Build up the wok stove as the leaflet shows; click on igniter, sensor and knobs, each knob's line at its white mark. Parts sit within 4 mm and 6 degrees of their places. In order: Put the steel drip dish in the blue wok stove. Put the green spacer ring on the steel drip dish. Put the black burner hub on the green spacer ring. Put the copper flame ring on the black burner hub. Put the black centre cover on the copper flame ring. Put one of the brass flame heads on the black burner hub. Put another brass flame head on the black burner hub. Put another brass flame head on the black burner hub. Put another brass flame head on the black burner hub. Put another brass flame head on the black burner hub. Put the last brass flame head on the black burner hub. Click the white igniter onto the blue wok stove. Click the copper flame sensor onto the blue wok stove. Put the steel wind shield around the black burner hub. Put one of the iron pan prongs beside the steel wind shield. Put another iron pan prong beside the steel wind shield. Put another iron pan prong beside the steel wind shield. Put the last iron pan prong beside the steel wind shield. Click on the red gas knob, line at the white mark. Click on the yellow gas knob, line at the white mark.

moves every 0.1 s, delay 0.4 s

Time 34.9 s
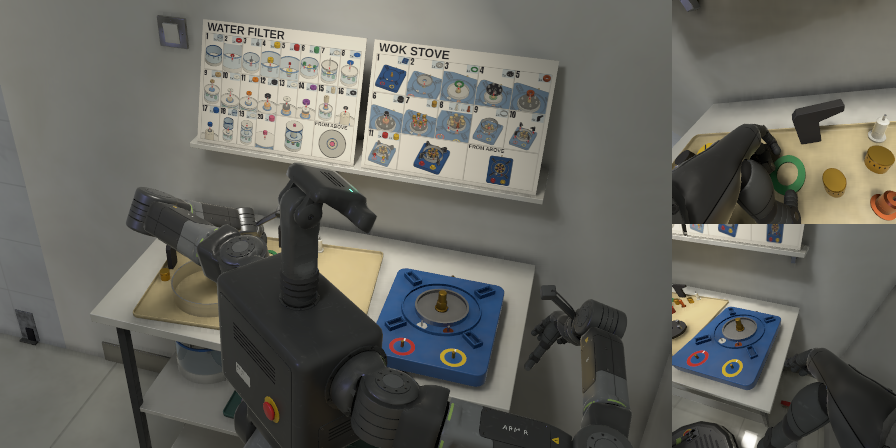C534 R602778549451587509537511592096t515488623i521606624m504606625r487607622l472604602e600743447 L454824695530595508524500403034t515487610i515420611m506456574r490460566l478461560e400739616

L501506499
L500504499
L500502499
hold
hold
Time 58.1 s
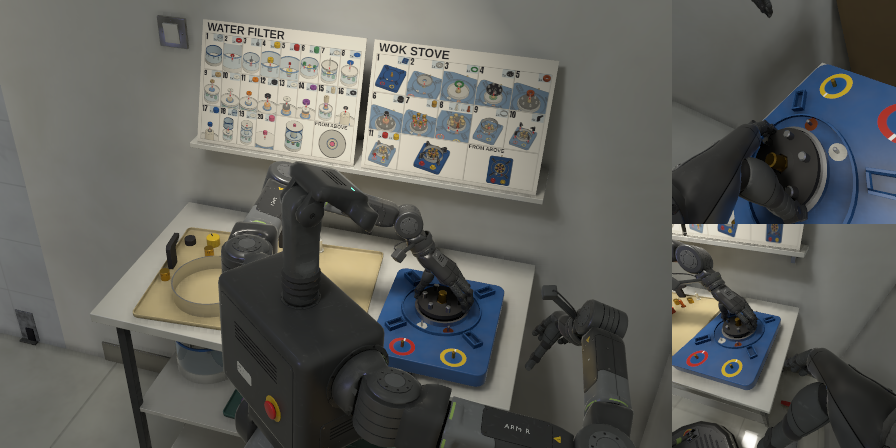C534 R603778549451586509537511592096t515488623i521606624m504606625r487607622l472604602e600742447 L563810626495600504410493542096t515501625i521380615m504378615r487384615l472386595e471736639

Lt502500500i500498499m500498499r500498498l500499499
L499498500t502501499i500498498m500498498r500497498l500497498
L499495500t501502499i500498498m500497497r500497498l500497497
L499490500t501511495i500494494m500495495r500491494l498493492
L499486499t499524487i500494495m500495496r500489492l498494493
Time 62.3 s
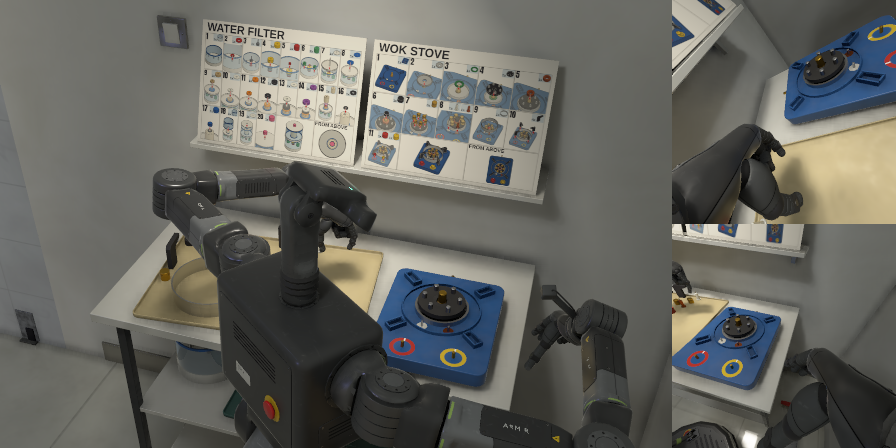C534 R602778550451586509537511592096t515488623i521606624m504606625r487607622l472604602e600742447 L499794663497600500402497480036t515488624i515419625m506457574r490459566l478461559e409733625

L449505529501485499500e487504487
L448506530501485500500e489505488
L448506530501485500500e492505492
Re499500500 L449508529501485500500e496504494
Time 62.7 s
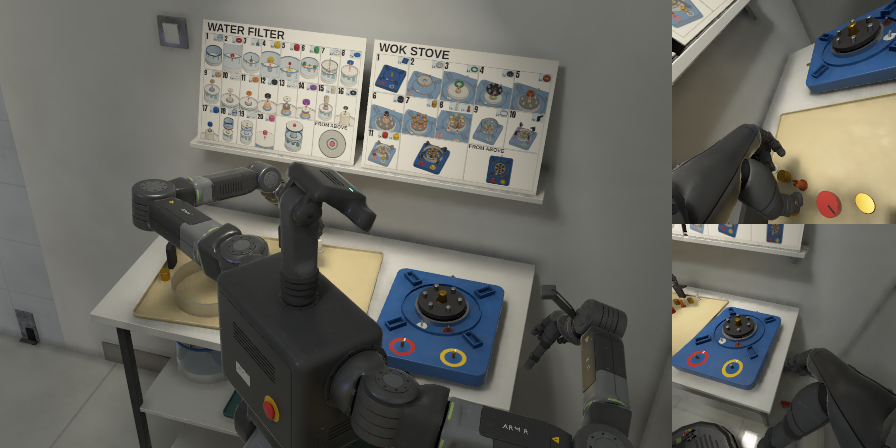C534 R602778549451587509537511592096t515488623i521606624m504606625r487607622l472604602e600742447 L478796675498600499409497460036t515488624i515419625m506457574r490459566l478461559e400735617

L451513528501485500500
L455520525501487500500
L461526522501489500500
L468526519501491500500
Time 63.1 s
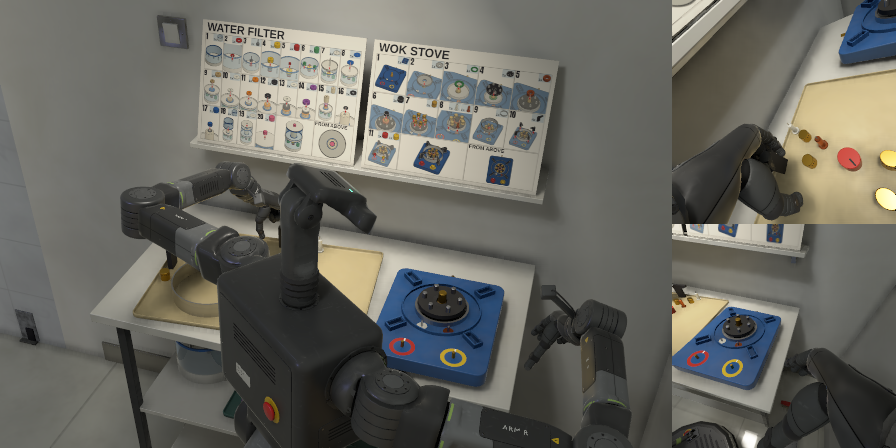C534 R602778549451587509537511592096t515488623i521606624m504606625r487607622l472604602e600743447 L457799688499600499419499442036t515488624i515419625m506457574r490459566l478461559e395737612

L474524516501492500500
L480522511500494500500
L487520507500496500500
L493513504
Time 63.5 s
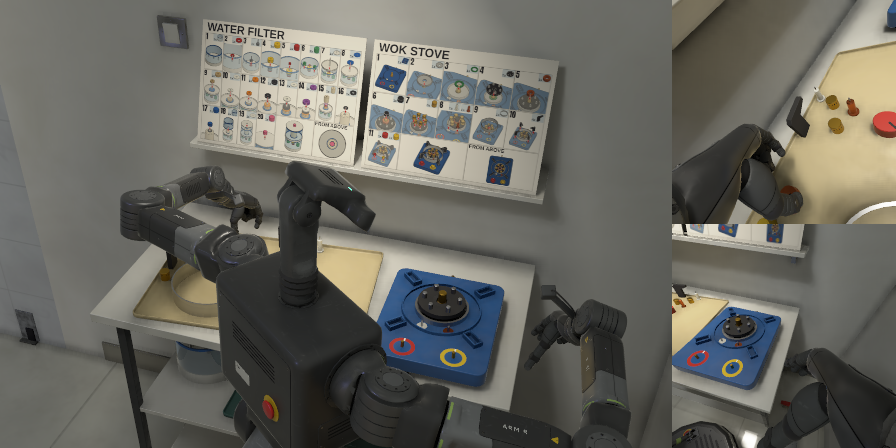C534 R602778549451587509537511592096t515488623i521606624m504606625r487607622l472604602e599743447 L439807698500600500431500428036t515488624i515419625m506457574r490459566l478461559e396738612

L498504501501499500500
hold
hold
hold
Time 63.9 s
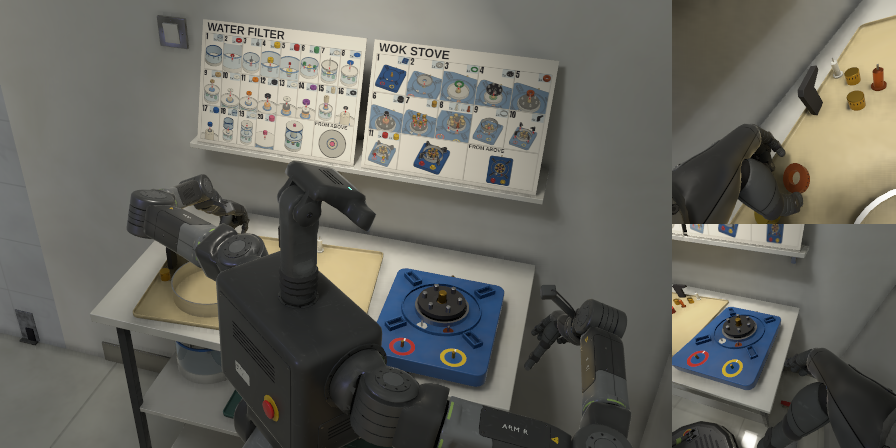C534 R602778549451587509537511592096t515488623i521606624m504606625r487607622l472604602e599743447 L431816703500600499437500423036t515488624i515419625m506457574r490459566l478461559e399740616

hold
hold
hold
L502499499
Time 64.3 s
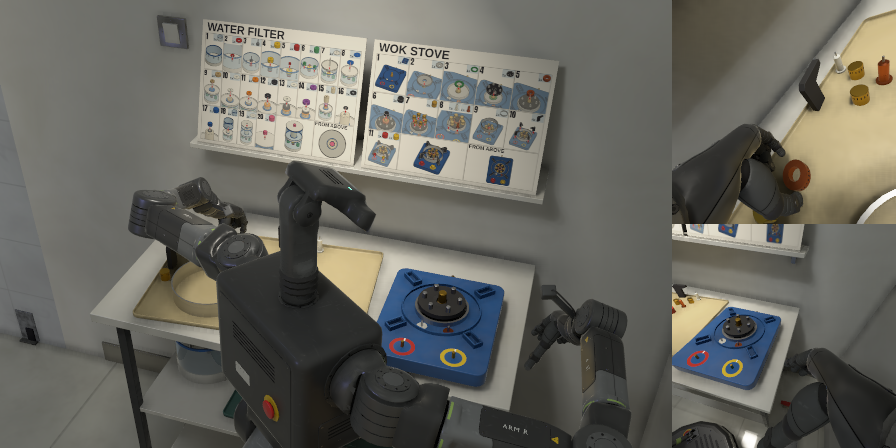C534 R602778549451587509537511592096t515488623i521606624m504606625r487607622l472604602e599743447 L429818704501600500438501422036t515488624i515419625m506457574r490459566l478461559e400740616

hold
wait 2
L500501499500500501500
L500505498
L500510498
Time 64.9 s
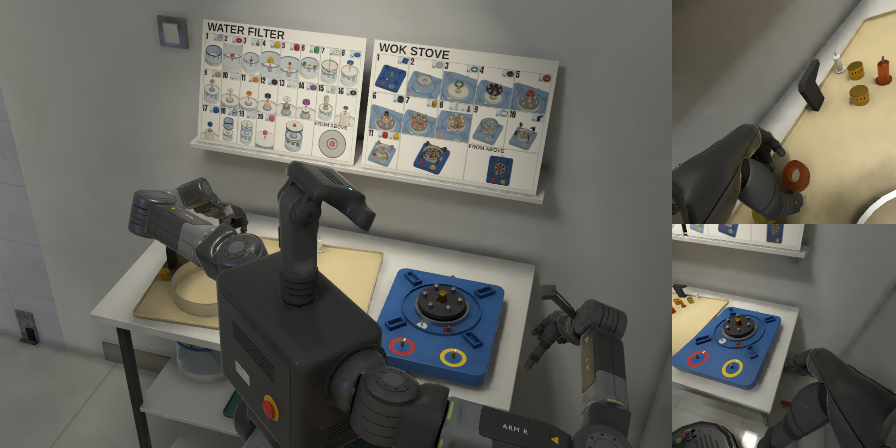C534 R602778549451587509537511592096t515488623i521606624m504606625r487607622l472604602e599743447 L430818704501600500438501422036t515488624i515419625m506457574r490459566l478461559e400740616

L501512499
L501507500
hold
hold
hold
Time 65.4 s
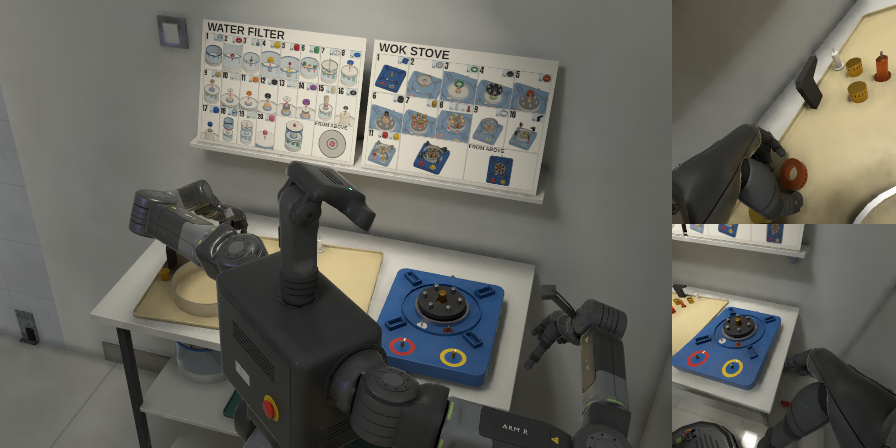C534 R602778549451587509537511592096t515488623i521606624m504606625r487607622l472604602e599743447 L429821703500600500438500422036t515488624i515419625m506457574r490459566l478461559e400740617

Lt500494500i500506500
Lt500489500i500511500
Lt500488500i500511500
Lt500497500i500503500
Lt500494499i501507499m501500498r500500498l501500498
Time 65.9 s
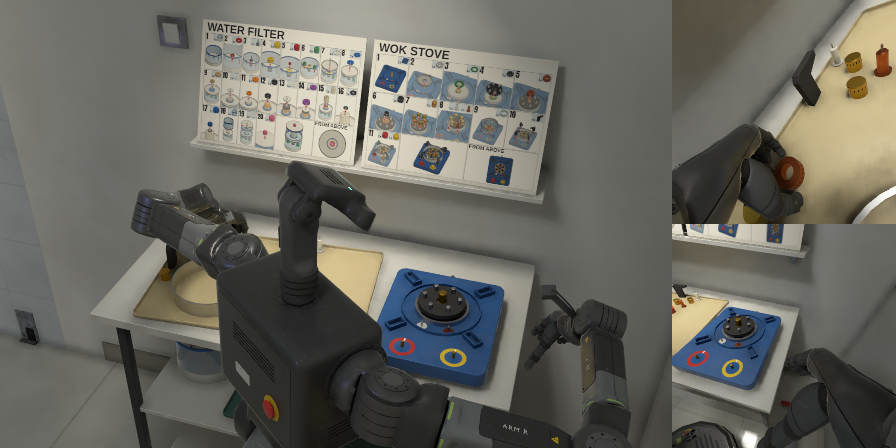C534 R602778549451587509537511592096t515488623i521606624m504606625r487607622l472604602e599743447 L430823704500600500438500422036t515488624i515419625m506457574r490459566l478461559e401741617

Lt501488497i502512497m501500497r500500497
Li502513497m500500497l501499497
L501499499t501485497i501515497m500500497r500500497
Li501514498m500500497r500500497l501500498
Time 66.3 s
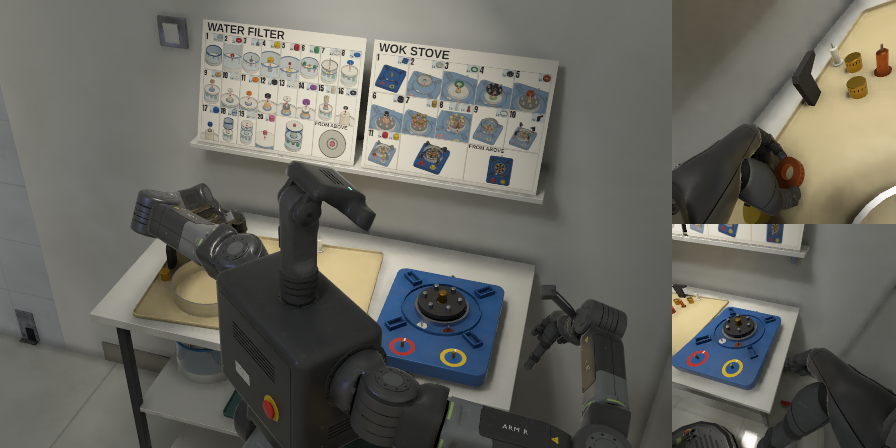C534 R602778549451587509537511592096t515488623i521606624m504606625r487607622l472604602e599743447 L430823704500600500438500422025t515481625i515425626m506457574r490459566l478461559e401741617

Lm500500497l500500498
Lm500500497r500500497l500500498
L501497499
L502490499m500500497r500499497l500499498
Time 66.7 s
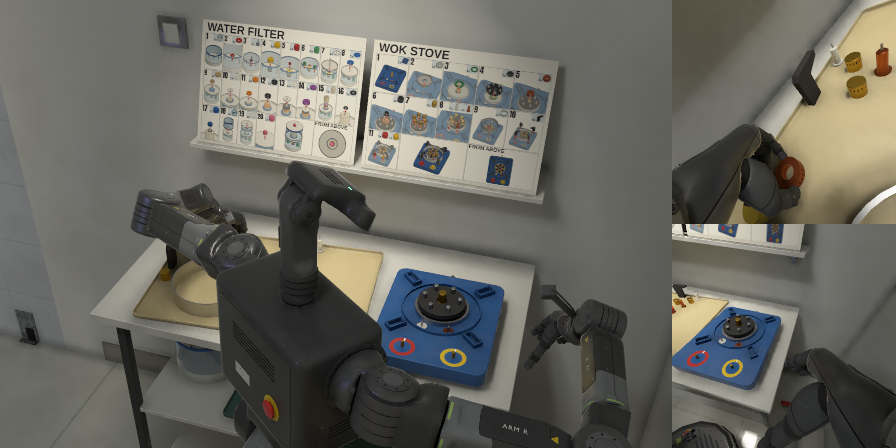C534 R602778549451587509537511592096t515488623i521606624m504606625r487607622l472604602e599743447 L430823704500600500438500422024t515481624i516427625m506457571r490459563l479460556e401741617

L504482497
L514477491500501500500
L524478485500503500500m500499498r500499498l500499498
L536480479500505500500
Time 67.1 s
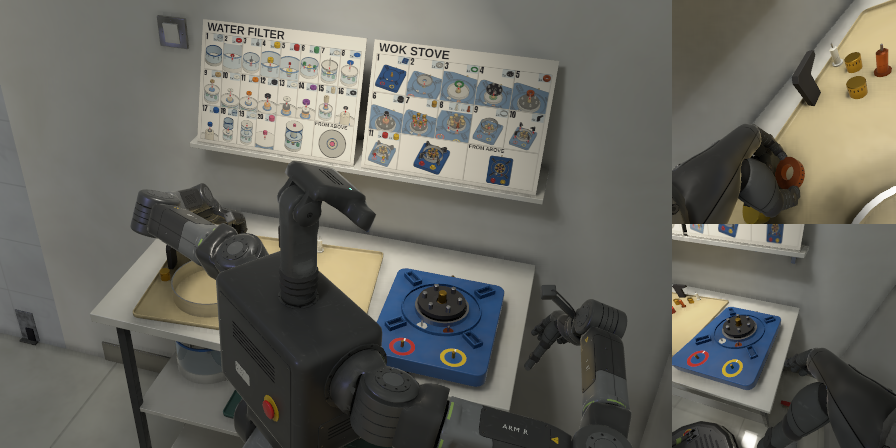C534 R602778549451587509537511592096t515488623i521606624m504606625r487607622l472604602e599743447 L430823704500600500438500422024t515480624i516427625m506457567r490460560l479460554e401741617

L544483475500507500500e493495493
L550484472500508500500
L551484471500508500500
L551484470499507500500
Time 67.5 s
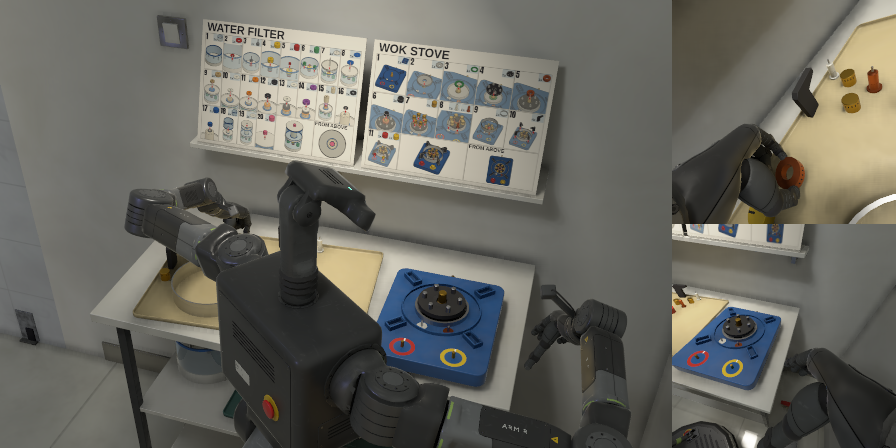C534 R602778549451587509537511592096t515488623i521606624m504606625r487607622l472604602e599743447 L435816701500600500437500423024t515480624i516427626m506456564r490459557l478459552e398738614

L551484470499507500500
L552485470500507500500
L552486470500508500500t503486498i501514497m500499499r499499499e508500509
Re501495500 L552488470500508500500e511502512
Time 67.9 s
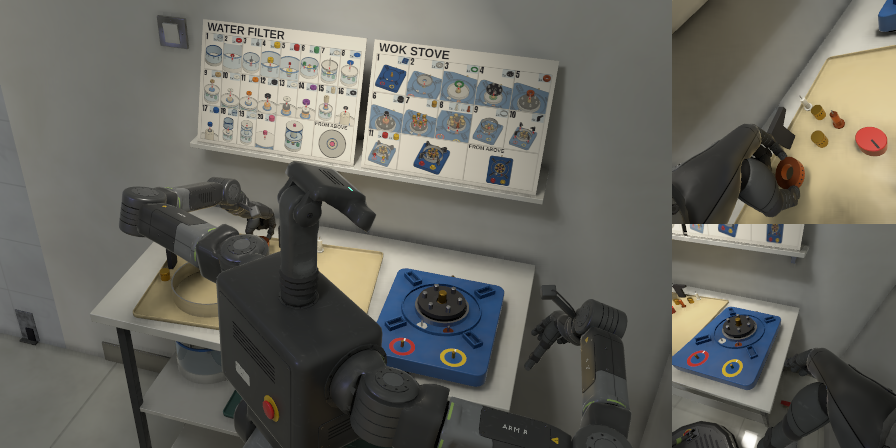C534 R602778549451587509537511592096t515488623i521606624m504606625r487607622l472604602e599743447 L453809690499600501429500429024t515480624i516427626m506456563r490458556l478458551e396736612

L551489471500508500500
L552489470500508499500
L552490469499507500500
L553491469500507500500
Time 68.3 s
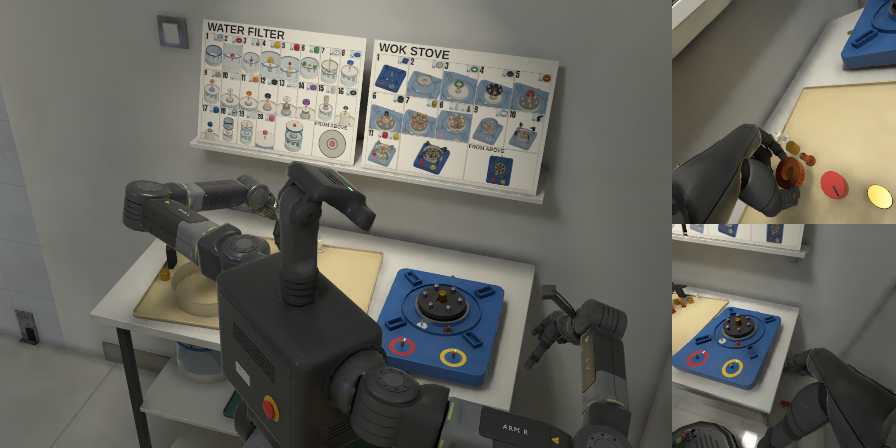C534 R602778549451587509537511592096t515488623i521606624m504606625r487607622l472604602e599743447 L473804678499600501422500437024t515480624i515427626m506455563r490458556l478458551e398734615

L553492469500508500500
L552492470500508499500
L552492470500508500500
L551492470500507500500
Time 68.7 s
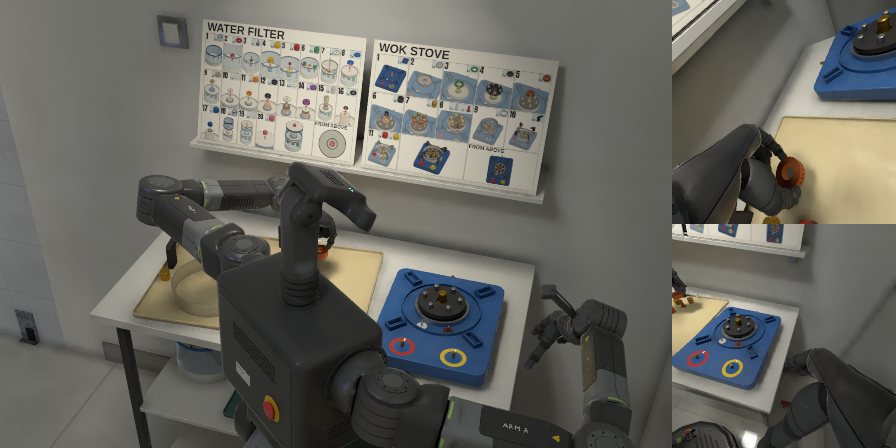C534 R602778550451587509537511592096t515488623i521606624m504606625r487607622l472604602e600742447 L491801668500600501417500444025t516480624i515427625m506455562r489457556l478458551e405734621

L552492469500508500500e544496521
L551493469500508500500t500486497e544495518
L552493469500508499500e548495516
L552494469500507499500e551498513
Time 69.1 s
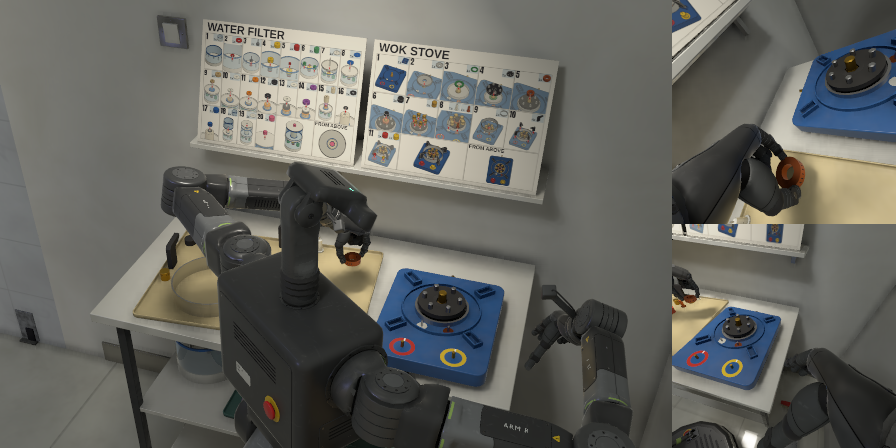C534 R603778550451587509537511592096t515488623i521606624m504606625r487607622l472604602e600742447 L512798656500600501412500453025t516480624i515427625m506455562r489457556l478458551e417733630

L551494471501507500500e552498510
L547494472501507500500e549498507
L544496473500507500500e546497504
L539496476500506499500e541498501
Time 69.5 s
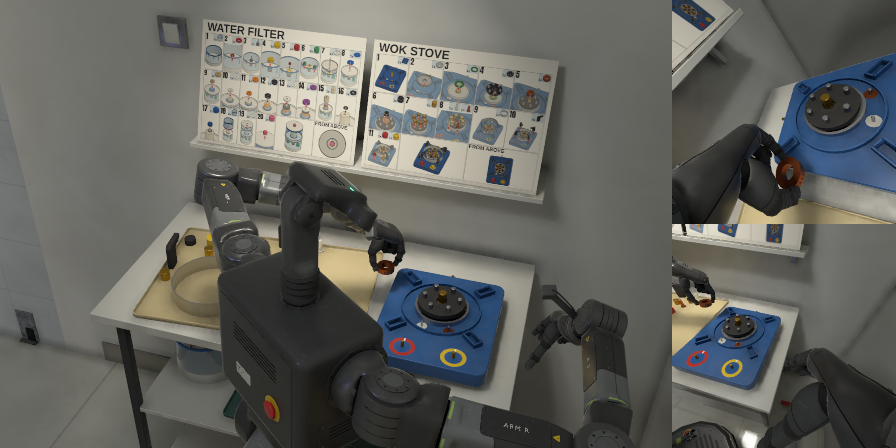C534 R603778550451586509537511592096t515488623i521606624m504606625r487607622l472604602e600742447 L535795643499600500406499465025t515480624i515427625m506455562r489457556l478458551e435732637

L534497479500505499500e535498499
L524504485500504499500
L517510489
L508508494
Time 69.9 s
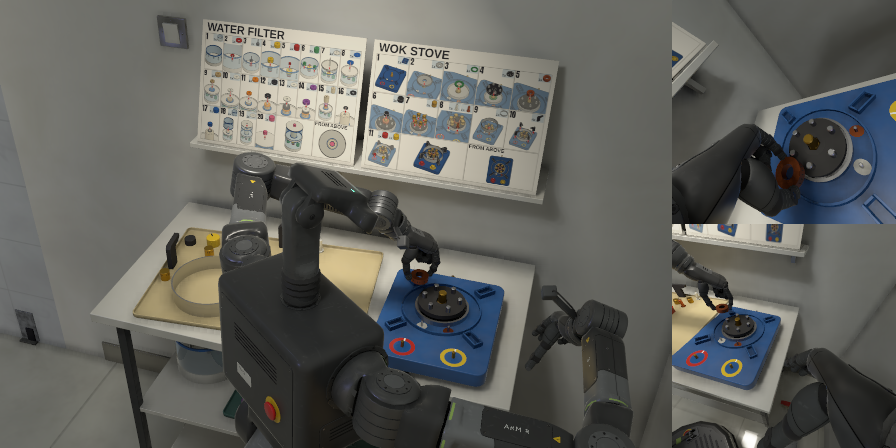C534 R603778549450586509537511592096t515488623i521606624m504606625r487607622l472604602e600743447 L555794632499600501404499474025t515480624i515427625m506455562r489457556l478458551e455731640

hold
L499499500
L499498500
hold
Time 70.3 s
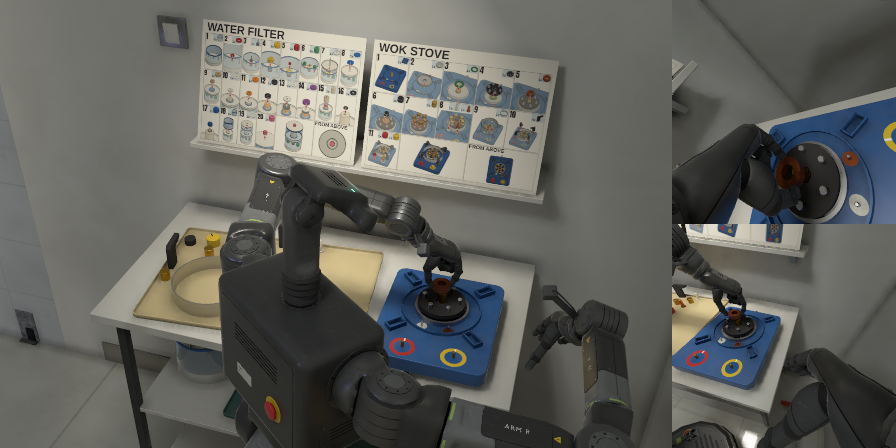C534 R603778549451586509537511592096t515488623i521606624m504606625r487607622l472604602e600742446 L566795625500600501402500479025t515480624i515427625m506455562r489457556l478458551e467732640

hold
hold
L498499500
hold
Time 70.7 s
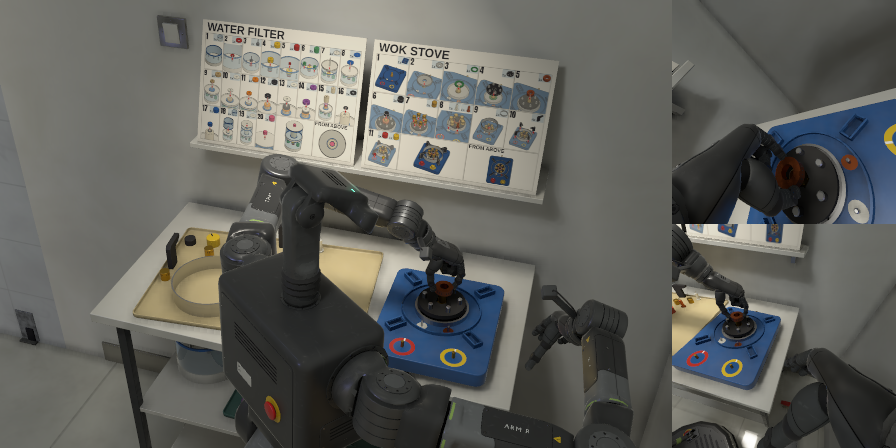C534 R603778549451586509537511592096t515488623i521606624m504606625r487607622l472604602e600742446 L567796625500600501402500479025t515480624i515427625m506455562r489457556l478458551e468732640

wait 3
L499500499
L499501499
L499503499
L499504499
L499505499
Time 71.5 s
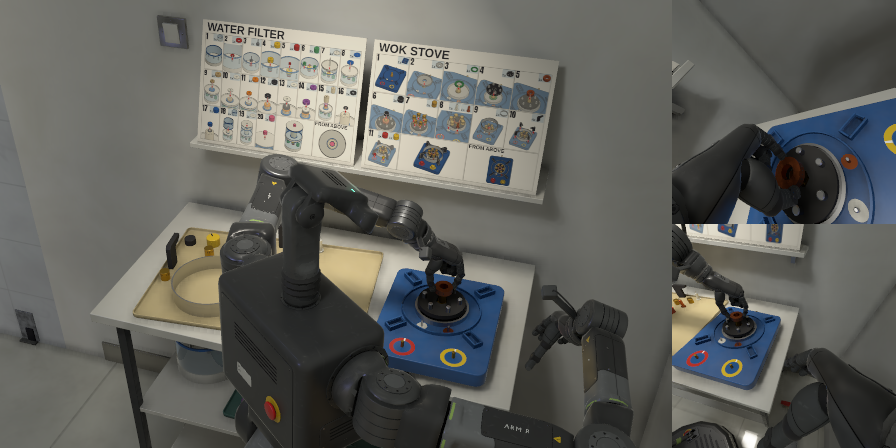C534 R603778549451586509537511592096t515488623i521606624m504606625r487607622l472604602e600742446 L566797625500600501402500479025t515480624i515427625m506455562r489457556l478458551e468732640

L499505499
L499505500
L499505500
L499505500
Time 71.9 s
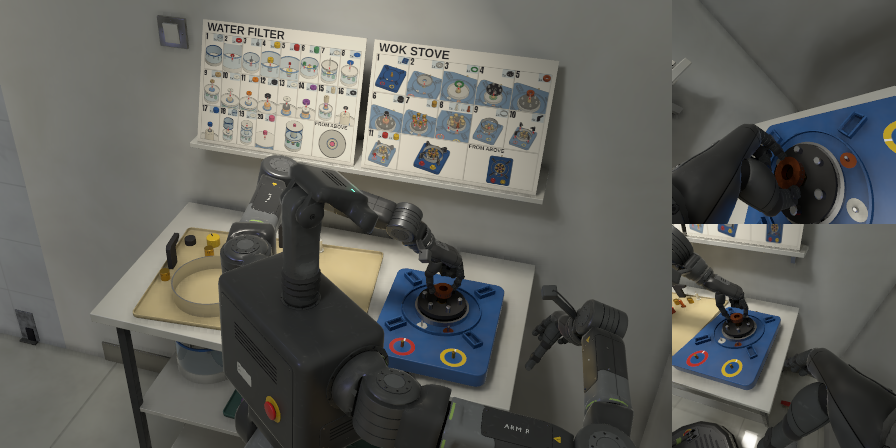C534 R603778549451586509537511592096t515488623i521606624m504606625r487607622l472604602e600742446 L566798625500600501402500479025t515480624i515427625m506455562r489457556l478458551e468733640

L499505499
L499505499
L500505499
L500505500
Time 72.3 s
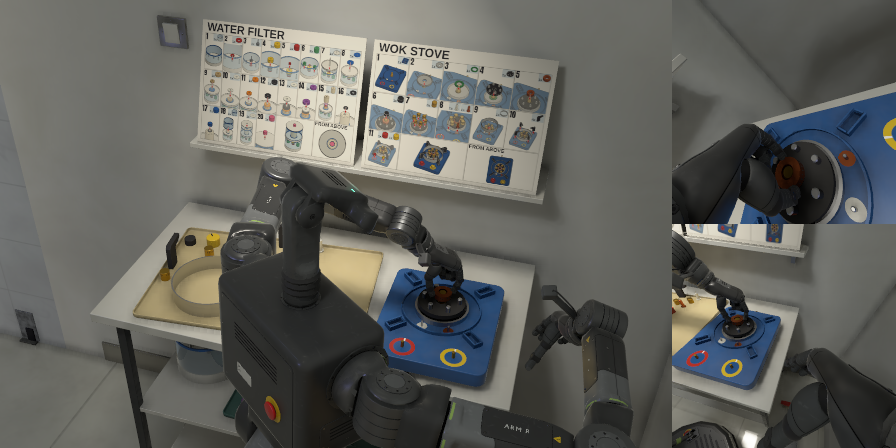C534 R603778549451586509537511592096t515488623i521606624m504606625r487607622l472604602e600742446 L566801625500600501402500479025t515480624i515427625m506455562r489457556l478458551e468734640

L499505500
L499504499
L499502499500500501500
hold
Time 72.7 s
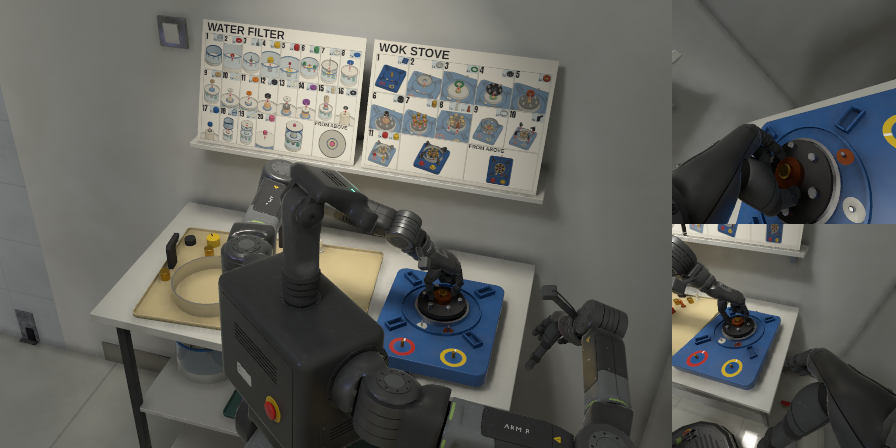C534 R603778549451586509537511592096t515488623i521606624m504606625r487607622l472604602e600742446 L566804625500600501402500479025t515480624i515427625m506455562r489457556l478458551e468735640

L499499500500500500500
hold
hold
hold
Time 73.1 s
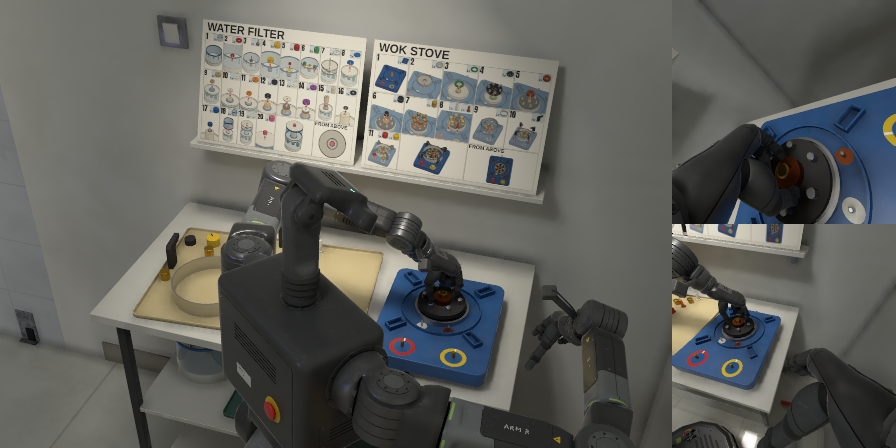C534 R603778549451586509537511592096t515488623i521606624m504606625r487607622l472604602e600742447 L566804625500600501402500479025t515480624i515427625m506455562r489457556l478458551e469736639

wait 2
L499500499t501492499i501507499
Lt500499500i500501500
Lt500501500i500499500
L499499499t500502500i500499500
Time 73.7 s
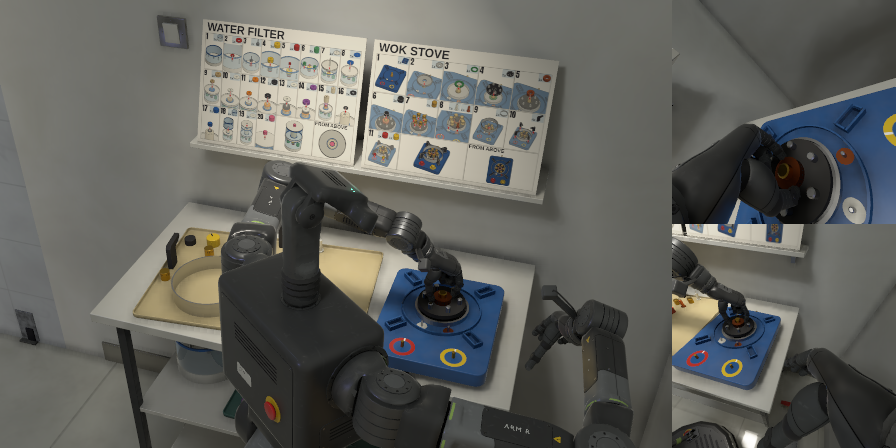C534 R603778549451586509537511592096t515488623i521606624m504606625r487607622l472604602e600742447 L566804625500600501402500479026t515481624i515427625m506455562r489457556l478458551e469736639

L499498500t500502500i500498500
L499495500t500503500i500498500
L498487500t500504500i500495500m500501504r500501502l500501501
L496479501t500503500m500502507r500502506l501502505
L487476506500497501500m500502507r500501504l500501504
L476478511500495501500m500501507r501502504l501502504
L463485518500492500500m500500505r500501505l501502503
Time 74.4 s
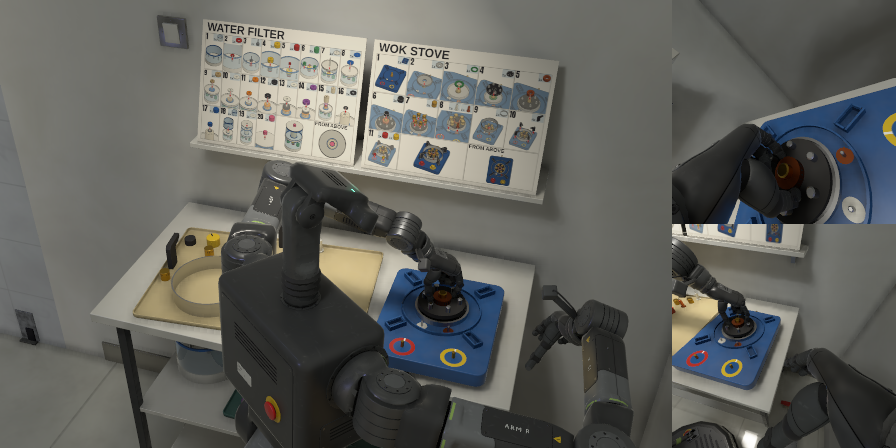C534 R603778549451586509537511592096t515488623i521606624m504606625r487607622l472604602e600742446 L566804625500600501402500479029t515483624i515425625m506455562r489457556l478458551e468736639

L453493523500490500500l501501503
L447499526500488500500r500499503
L446501526500488500500m500500501l500500501
L445501527500487500500r500500501l500500501
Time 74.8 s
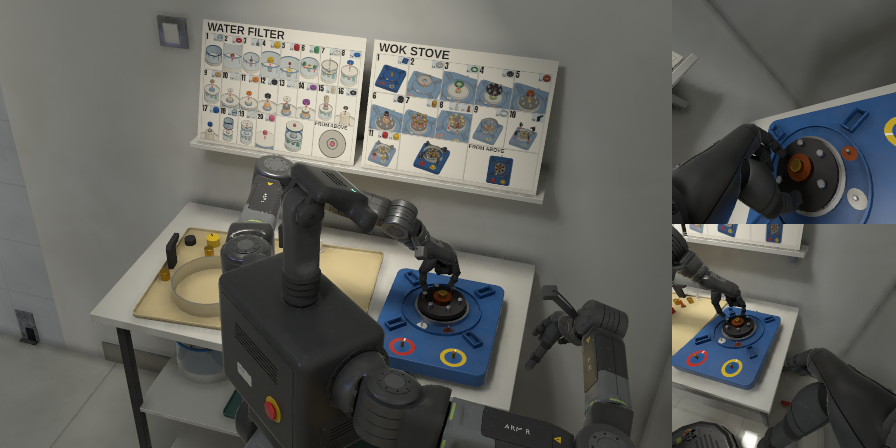C534 R603778549451586509537511592096t515488623i521606624m504606625r487607622l472604602e600742446 L562796627499600501403499476033t515486624i515420625m506457571r490459561l478460555e463733640

L447501526500488500500l500500501
L447502526499488500500
L446502526500488500500
L446501527500487501500
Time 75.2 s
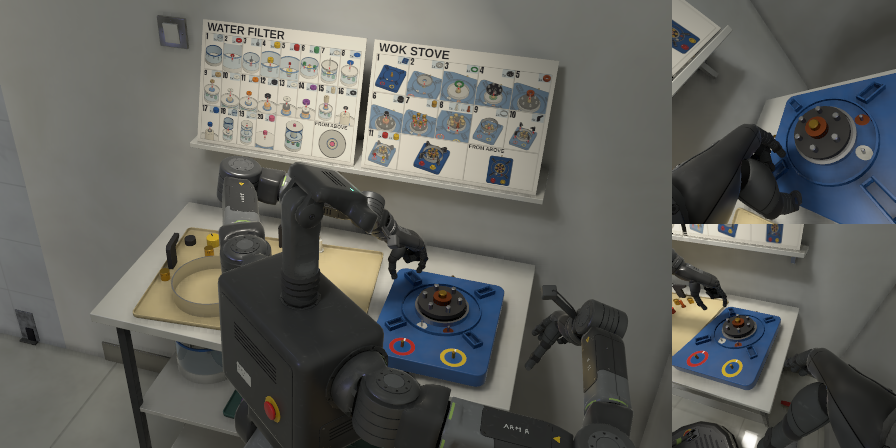C534 R603778549451586509537511592096t515488623i521606624m504606625r487607622l472604602e600742446 L542795637500600501408500461033t515486624i515420625m506457574r490460565l479461558e442733639

L446501526500487501500
L447502526500488500500
Re500499500 L447503526500488500500e464502474
L446503527500488500500e468504473
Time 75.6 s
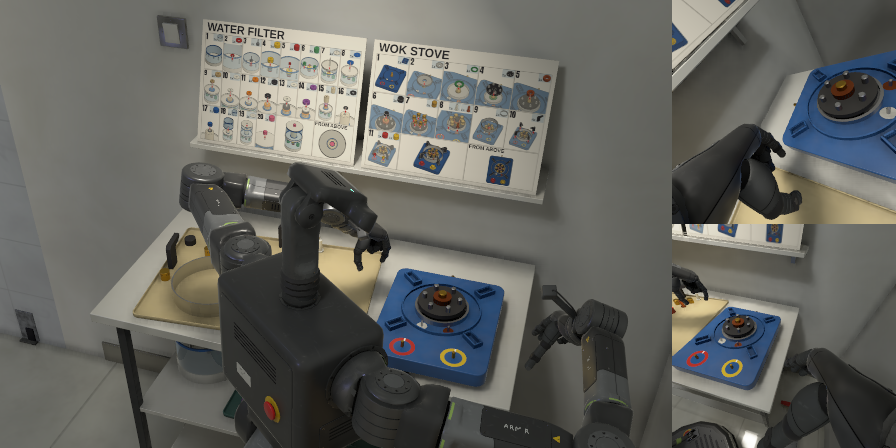C534 R603778549451586509537511592096t515488623i521606624m504606625r487607622l472604602e600742447 L521796648500600500416500446033t515486624i515420625m506457574r490460566l478461559e422734632

L447502526500488500500
L447503526500488501500
L447503526500487501500
L447504527500487500500e483501480
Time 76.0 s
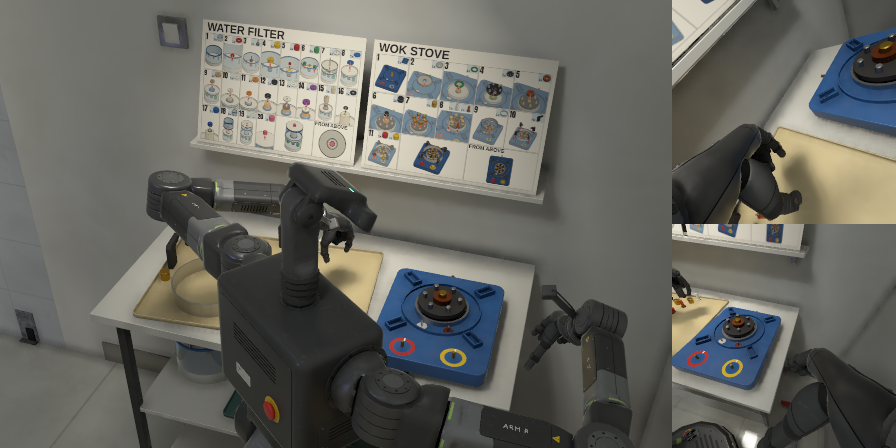C534 R602778549451586509537511592096t515488623i521606624m504606625r487607622l472604602e600742447 L499797659500600500426500433033t515486624i515420625m506457574r490460566l478461559e406733623

L447504526500488500500e484503480
L447504527500488500500
L448504526501488500500
L448505526501488500500
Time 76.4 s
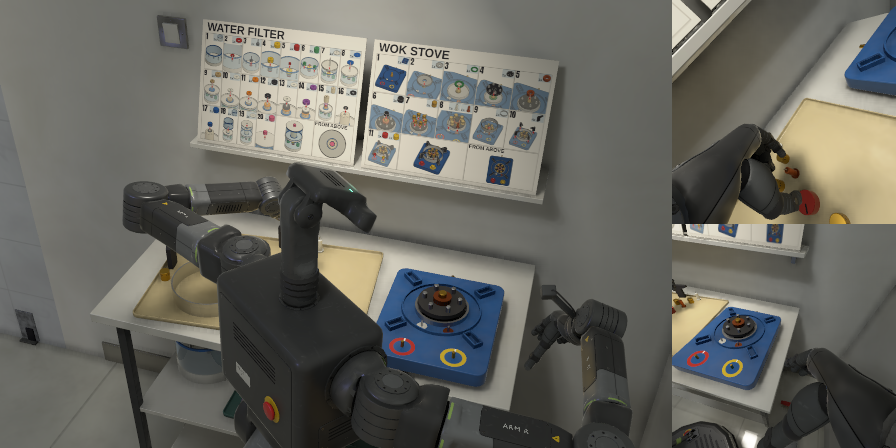C534 R602778549451587509537511592096t515488623i521606624m504606625r487607622l472604602e600742447 L478798670500600500439500421033t515486624i515420625m506457574r490460566l478461559e396734613

L447505526500487500500e495501493
L447505526500487500500e497503496
L447505527500488501500e498504497
L447506526500488501500
